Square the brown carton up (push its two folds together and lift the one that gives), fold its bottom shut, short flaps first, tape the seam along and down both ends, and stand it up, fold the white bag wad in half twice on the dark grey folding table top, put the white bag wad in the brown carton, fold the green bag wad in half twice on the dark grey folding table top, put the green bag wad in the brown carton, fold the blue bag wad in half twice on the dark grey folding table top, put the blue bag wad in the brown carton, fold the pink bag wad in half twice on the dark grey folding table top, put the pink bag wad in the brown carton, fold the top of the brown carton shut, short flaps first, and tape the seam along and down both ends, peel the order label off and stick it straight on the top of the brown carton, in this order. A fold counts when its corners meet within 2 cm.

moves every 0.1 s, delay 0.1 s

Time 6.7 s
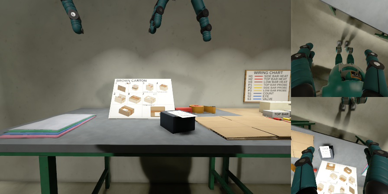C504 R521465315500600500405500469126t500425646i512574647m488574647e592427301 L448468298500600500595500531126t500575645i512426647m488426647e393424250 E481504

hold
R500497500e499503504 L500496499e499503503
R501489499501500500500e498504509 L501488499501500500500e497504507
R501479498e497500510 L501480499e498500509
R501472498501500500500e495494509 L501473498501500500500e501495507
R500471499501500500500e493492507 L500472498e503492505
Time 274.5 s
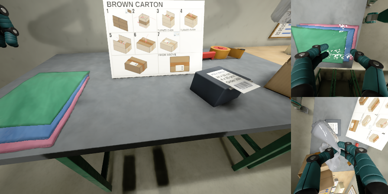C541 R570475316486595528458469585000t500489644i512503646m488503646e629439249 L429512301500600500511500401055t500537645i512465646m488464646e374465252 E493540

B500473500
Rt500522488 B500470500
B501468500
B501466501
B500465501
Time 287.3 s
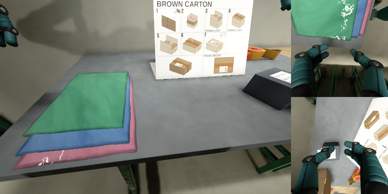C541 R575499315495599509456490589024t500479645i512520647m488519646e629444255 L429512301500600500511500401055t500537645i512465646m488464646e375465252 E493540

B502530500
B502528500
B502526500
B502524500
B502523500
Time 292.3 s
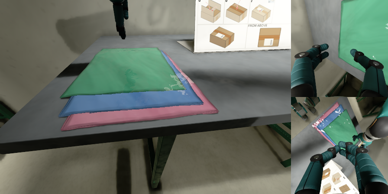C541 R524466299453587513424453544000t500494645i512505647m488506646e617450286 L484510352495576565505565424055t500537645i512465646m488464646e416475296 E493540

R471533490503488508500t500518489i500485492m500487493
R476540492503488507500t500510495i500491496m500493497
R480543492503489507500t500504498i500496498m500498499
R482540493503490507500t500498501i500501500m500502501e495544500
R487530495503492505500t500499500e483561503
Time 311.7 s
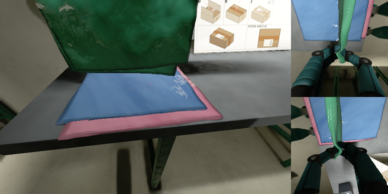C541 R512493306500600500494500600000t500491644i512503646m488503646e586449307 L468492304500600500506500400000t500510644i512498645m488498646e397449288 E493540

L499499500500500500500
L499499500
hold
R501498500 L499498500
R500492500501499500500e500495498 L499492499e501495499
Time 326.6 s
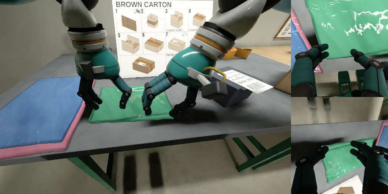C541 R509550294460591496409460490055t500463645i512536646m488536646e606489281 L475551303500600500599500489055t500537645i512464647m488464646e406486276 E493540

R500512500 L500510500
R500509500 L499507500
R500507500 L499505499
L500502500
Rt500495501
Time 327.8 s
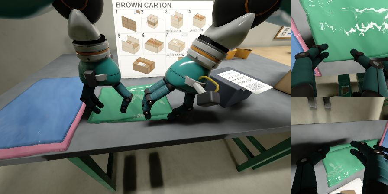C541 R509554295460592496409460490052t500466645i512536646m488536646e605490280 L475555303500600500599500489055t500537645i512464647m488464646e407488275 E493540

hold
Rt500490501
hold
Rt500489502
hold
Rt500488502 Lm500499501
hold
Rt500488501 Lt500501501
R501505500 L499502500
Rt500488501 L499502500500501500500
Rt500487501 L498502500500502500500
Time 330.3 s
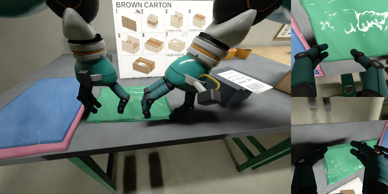C541 R509553294460592496409460490058t500460645i512536646m488536646e605489281 L473555303499600500599501484056t500537645i512463646m488463646e405487275 E493540

R493479501t500508500 L504479527
R488484502500500498500t500510500 L507482531
R485487504500500496500 L509484532500499500500
R481493505501500491500 L514488527500493500500
R478497506502500486500 L519491521500486500500
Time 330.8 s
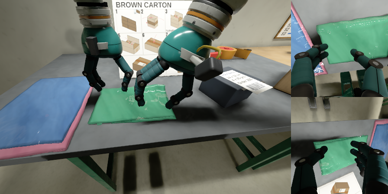C541 R504542296462593496408462490057t500461646i512536646m488536646e601485285 L476543316500600500599500484056t500537646i512463647m488463647e412481279 E493540

R476499506502500483500 L522493518500483500500e527494511
R477499506502501483500 L522495515501483500500
R477499506502501483500 L515497509501489500500
R478498506502500484500
R486499503501500490500
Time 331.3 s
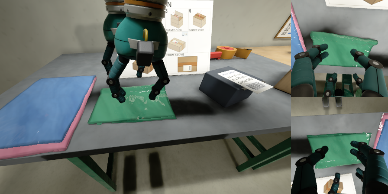C541 R493541299491600499401491490056t500462646i512536646m488536646e573480297 L487539325499600500599501510056t500537646i512463647m488463647e425478284 E493540

hold
hold
hold
hold
R499501500
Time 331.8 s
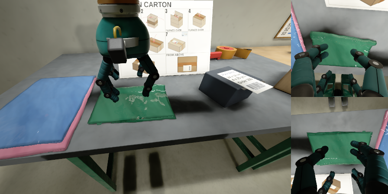C541 R490540300500600500400500490056t500462646i512536646m488536646e565478298 L487539325500600500599500511056t500537646i512463647m488463647e425478284 E493540

hold
L499502500
hold
hold
hold
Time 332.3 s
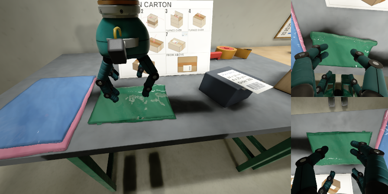C541 R490541300500600500401500490056t500462646i512536646m488536646e565478298 L487539325500600500599500511056t500537646i512463647m488463647e425479284 E493540

R501514499 L503514500500501500500
R502529499500502500500 L506528500500502500500
R502533499 L507533500
R501527499500502500500 L506527501500502500500
R501519499 L504519501
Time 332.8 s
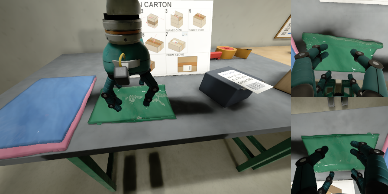C541 R490549300500600499400500492056t500462646i512536646m488536646e565484297 L488547325500600500600500509056t500537646i512463647m488463647e427484283 E493540

R500512500 L501512500
R500508500 L500508500
R500507499e499500500 L500507500
L500504500
Lt500500499
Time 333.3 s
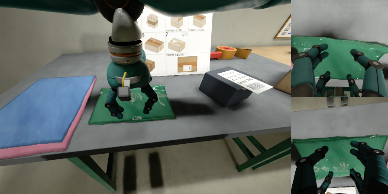C541 R490556300500600500400500493056t500462646i512535646m488535646e565487296 L490555326500600500600500507056t500537646i512464647m488463647e429487283 E493540

R501504500 Lm500501500
Ri500501501m500501501 Li500501500
hold
Rt500501499i500502501m500502501
hold
R501503500 L500504500
R501503500500500500500t500504500i500497500m500497500 Lt500496501i500504500m500505500
Rt500505500i500495500m500495500 Li500505500
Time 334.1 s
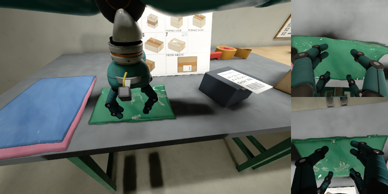C541 R490556300499600500400499493055t500463645i512535646m488535646e565487296 L490555326500600500600500507056t500537645i512464646m488463646e430487283 E493540

Lt500495500
Rt500504500i500495500m500495500 Lt500495500i500505500m500505500
R501503500t500504500i500495500m500495500 Lt500495500i500505500m500505500
Rt500504500 Lt500495500
Rt500504500i500496500m500496500 Lt500495500i500505500m500505500
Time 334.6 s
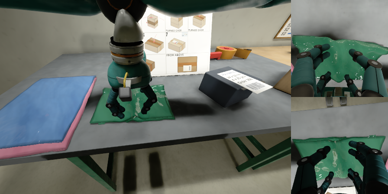C541 R490557300498600500400498493044t500469645i512530646m488530646e566487296 L490555326500600500600500507046t500532645i512469646m488469646e430487283 E493540

R501504500t500504500i500496500m500496500 Lt500495500i500505500m500505500
Rt500504500i500496500m500496500
Rt500504501i500496501m500496501 Lt500495500i500504500m500504500
Rt500504501m500496501 Li500504500m500504500
Rt500504501i500496501m500496501 Lt500496500i500504500m500504500
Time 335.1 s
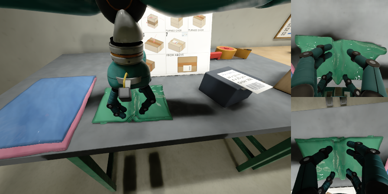C541 R490557300498600500400498493034t500474645i512525646m488525646e566487296 L490555326500600500600500507035t500527645i512474646m488474646e429487283 E493540

R502504500t500505500i500496500m500495500 Lt500496500i500504500m500504500
Rt500506500i500495500m500495500 Lt500496500i500504500m500504500
Rt500506500i500495500m500495500 Lt500496501i500504501m500504501
Rt500506500m500496500 Lt500496501i500504501m500504501
Rt500506500i500496501m500496501 Lt500496500i500504500m500504500
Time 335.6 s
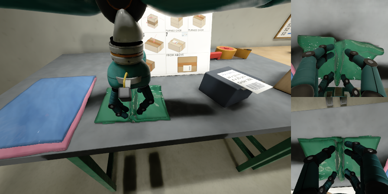C541 R490556300498600500400498493020t500481646i512520646m488519646e566487296 L490555326500600500600500507024t500521645i512480646m488480646e429487283 E493540

Rt500506500i500496501m500496501 Lt500495500i500505500m500505500
Rt500506499i500496500m500496500 Lt500495500i500505500m500505500
R502504500t500507499i500495500m500494500 Lt500496500i500505500
Rt500502499i500495500 Lt500496500i500505500m500504500
Ri500495500m500495500 Lt500496500i500505500m500504500
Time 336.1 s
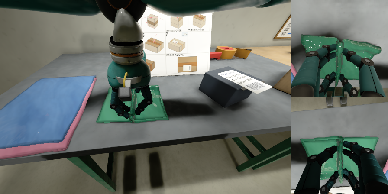C541 R490556300498600500400498493010t500487646i512515647m488514647e566487296 L490555326500600500600500507012t500515645i512487646m488485646e429487283 E493540

Ri500495500m500495500 Lt500496500i500505500m500504500
Ri500495500m500495500 Lt500496500i500504500m500504500
R501503500i500495500m500495500 Lt500496500i500505500m500504500
Ri500496500m500495500 Lt500501500i500505500m500504500
R501504500i500495500m500495500 Li500505500m500505500
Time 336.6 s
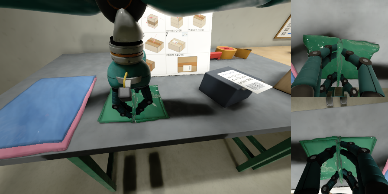C541 R490556300498600500400498493003t500487646i512508646m488508647e566487296 L490555326500600500600500507003t500511645i512492647m488490646e429487283 E493540

Rt500501500i500495500m500495500 Li500501500m500505500
Ri500495500m500497500 Lm500505500
Ri500497500m500499500 Lm500506500
Rt500512495i500492496m500492496 Lt500494498i500505498m500504498
Rt500522489i500485492m500484492 Lt500484493i500513494m500511494
Rt500528484i500480488m500479488 L500504500t500476487i500520490m500518490
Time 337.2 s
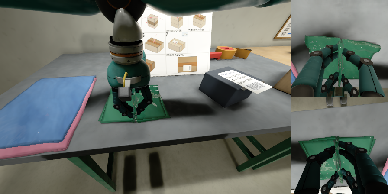C541 R490556300498600500400498493001t500486646i512504647m488504647e565487296 L490555326500600500600500507002t500513645i512494647m488494647e429487283 E493540

Ri500480489 L499504500500500501500t500474486i500521489m500520490
hold
Rt500527485 Lm500519490
hold
L499504500
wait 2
R501498500 L499498501
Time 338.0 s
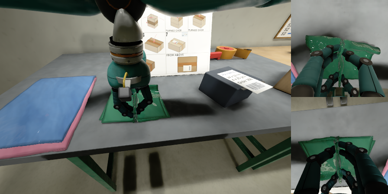C541 R490556300498600500400498493000t500487645i512504646m488504646e565487296 L490555325499600500600501507000t500512645i512496646m488494646e430487283 E493540

R501492500 L499492501
R501486500500500499500 L500486501500500499500
R502484499500500498500 L501484501t500477487
R504481499500500496500 L503481501500500497500i500519490
R506477499500500494500 L506477501500499494500
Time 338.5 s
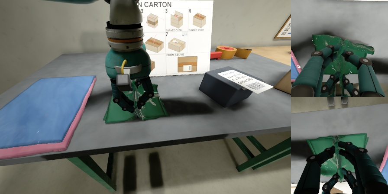C541 R491550300501600501400501493000t500487646i512504646m488504646e566484297 L490549325500600500600500507000t500510644i512496646m488495646e428485283 E493540

R507475499500500493500 L507474502500499493500
R508475499500500493500 L508474502501500493500
R509476500500500493500 L510474502501500493500
R511477500500500492500 L511476502501500492500
R511482500500500490500 L511482502501500490500e493495499
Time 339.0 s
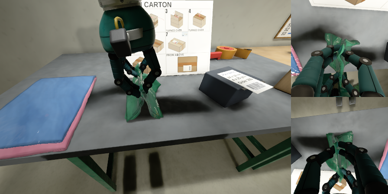C541 R495537300513599502401513493000t500487646i512504646m488504646e563475299 L495536326513599501599487507000t500510644i512496646m488495646e425481283 E493540

R510488500500500488500e487479502 L511488502501500488500
R511492500500500487500e484474501 L511490503501500487500
R512492500501500486500e484474500 L512492502501500486500
R513492500501500487500e484476499 L513491502501500486500
R513494499500500487500e485479499 L512494502501499487500
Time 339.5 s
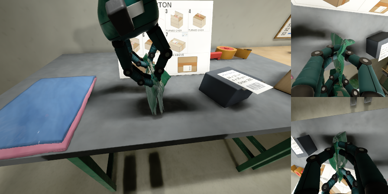C541 R502530301535594503407535493000t500487646i512503646m488504646e557463299 L502529326535594503593465506000t500510644i512496646m488495646e421482282 E493540

R508496500500500492500e490487499 L507495503501499492500
L502498502
L500499502500500499500
hold
hold
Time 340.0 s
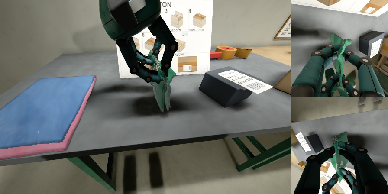C541 R505528301543590503410544493000t500487646i512503646m488504646e553457299 L505528326544590503590456507000t500510644i512496646m488495646e419485281 E493540

hold
hold
hold
R498509498500501499500e494498499 L498508501
R496516498e488497498 L496515500500500499500
R493517498500500498500e486502498 L492517500500500498500
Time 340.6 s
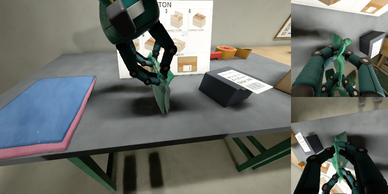C541 R505531301544590503411544494000t500487646i512503646m488504646e552457299 L504530326544590503590456506000t500510644i512496646m488495646e419486281 E493540

R489515498e485507498 L488514501
R485514498 L485513500
R482512498 L482511500
R481513497500500502500 L480511499500500501500
R480514497500500503500 L479512499500500502500
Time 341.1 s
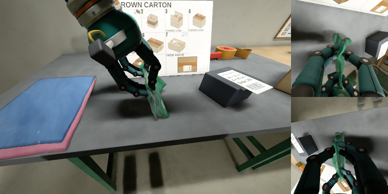C541 R498538300545589503411546494000t500487646i512503646m488504646e543460298 L497537326545589503589455506000t500510644i512496646m488496646e414490277 E493540

R480515498499500504500 L479515499500500504500
R481516498499500504500 L480516499500499504500
R481516498500500505500 L481514499499499505500
R482514498500500506500 L482513499499500506500
R484513497499500507500 L483512499499500507500
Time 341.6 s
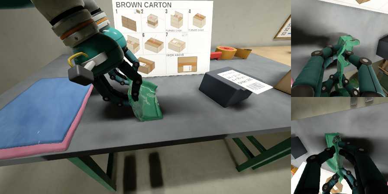C541 R488546300539592503408539494000t500487646i512504646m488504646e537466296 L487545325538592503592462507000t500510644i512496646m488496646e409492274 E493540

R485512498499500507500 L484512499499500506500
R486510498500500506500 L487509500500500505500
R488509498500500505500 L488507500500500505500
R489507498499500504500 L489506500500500505500
R490506499499500504500m500480489 L490505500500500504500i500518490m500517491
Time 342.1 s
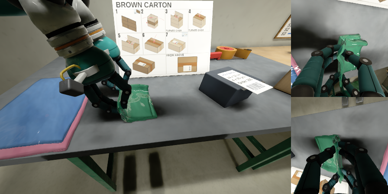C541 R480551299529596502405529493000t500487646i512504646m488504646e535471295 L479550325529596502596471507000t500510644i512496646m488496646e407492274 E493540

R493504499t500519490i500489493m500489493 L494503500t500485492i500510494m500509494
Rt500503497i500506499m500505499 Lt500501498i500494499m500494499
Rt500492500i500517500m500516500 Lt500512501i500483501m500484501
Rt500489501i500518501m500517501 Lt500514502i500482501m500483501
Rt500489502i500515501m500515501 Lt500513502m500486501
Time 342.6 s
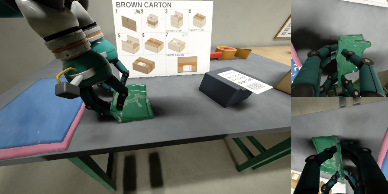C541 R478552299526596502404526493005t500487644i512509645m488509646e534472295 L477552325526596502596474507005t500512643i512490645m488490645e406492273 E493540

Rt500495500i500506500m500507500 Lt500505501i500494501m500494501
Ri500501500m500502500 Li500499500m500499500
Rm500499500 Lt500499500
Rm500499500 Lm500501500
L500499500
R500499500
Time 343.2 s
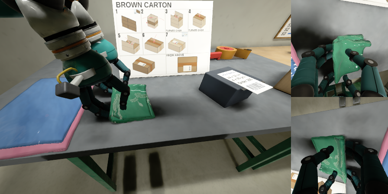C541 R478552299526596502404526493028t500477645i512522646m488522647e534472295 L477551325526596502596474507028t500523646i512478647m488478646e406492273 E493540

hold
hold
R500498500t500495500i500505500m500505500 L500497500t500504500i500496500m500496500
R498488499t500494500i500506500m500506500 L498487500t500506500i500494500m500494500
R497477498 L496475501
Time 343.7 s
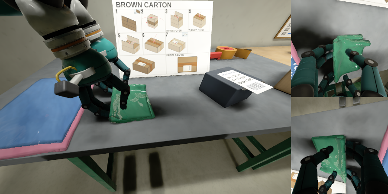C541 R478551299526596501404526493032t500474645i512524646m488524647e534472295 L477550325526596502596474507031t500525645i512476647m488476647e406492273 E493540

R496473498 L494470501
R497475498 L491471501e492482502
R498483499 L480470499500505501500
R499491499 L468469497500509502500
R500496499 L462468497501511502500
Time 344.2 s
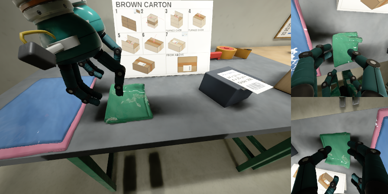C541 R476540298526597502404526493040t500471645i512528646m488528647e534465295 L470534325525597502597475502040t500529646i512472647m488472647e401483274 E493540

R501498500 L461468496501512501500
R501499501 L461469496501512501500
R501499502500500501500 L463471495501512502500t500504500i500496500m500496500
R499499507500500503500 L469478492501513502500t500508500i500492500m500492500
R496499512500500504500 L476485489501514502500
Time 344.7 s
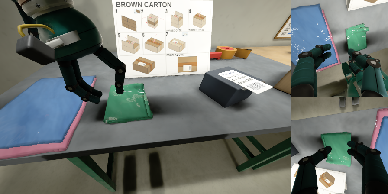C541 R477538298525597502403525493040t500471645i512528646m488528647e535465296 L449517322522597499595478480043t500531646i512470647m488470647e389473267 E493540

R495500515500500505500 L484492490501515503500
R495500516499500506500 L490495492501516503500
R496500516499500506500 L493497493501517503500
R496500516500500505500 L493497493502517503500
R495500516500500505500 L493498492502517502500
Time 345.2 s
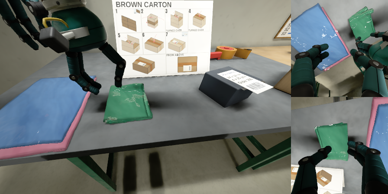C541 R474538306516599501401516493040t500471645i512528646m488528647e538466297 L442514317517599496586484452055t500537645i512465647m488464647e385470263 E493540

R495500514500500505500 L493499491502517502500
R497500509500500504500 L493499490502517503500
L494499490501517503500
L494500490501517502500
L494500489502517502500e494494493
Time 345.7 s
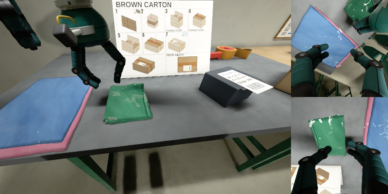C541 R472538311509600501401509493040t500471645i512528646m488528647e540467297 L438513312511599496567489426055t500537645i512465647m488464647e382469261 E493540

L493499489502517503500
L494498490502517503500
L494500490501516502500
L494499490501517502500
L493499489502517502500
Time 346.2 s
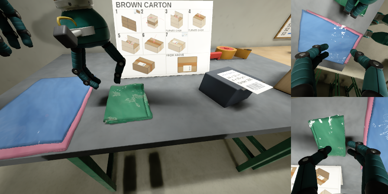C541 R472539311510600501401510493040t500471645i512528646m488528647e540467297 L434513307505600497541495409055t500537645i512464647m488464647e379467257 E493540

L494499489502517502500
L494499489502517503500
L494499491502516503500
L496500494501509501500
L499500498500503500500
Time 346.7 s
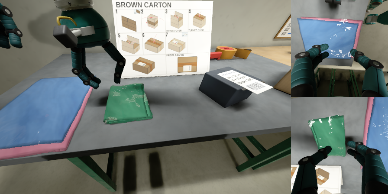C541 R472539311510600501401510493040t500471645i512528646m488528647e540467297 L431513301500600500511500401055t500537645i512464647m488464647e376466253 E493540

L500500500
hold
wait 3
L501499500
hold
hold
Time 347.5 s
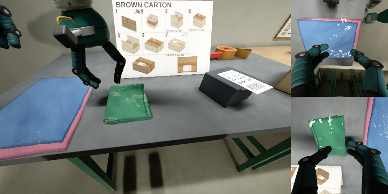C541 R472539311510600501401510493040t500471645i512528646m488528647e540467297 L431512301500600500510500401055t500537645i512464647m488464647e375465252 E493540

hold
R500515501500498500500
R500529502500496500500
R500535502500495500500
R500532502500495500500
R501524502
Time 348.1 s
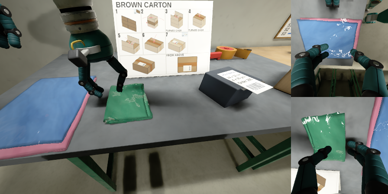C541 R472548312510600501401510488040t500471645i512528646m488528647e538473296 L431512301500600500510500401055t500537645i512464647m488464647e375465252 E493540

R500514500
R500509500
R500507500
R500504500
hold
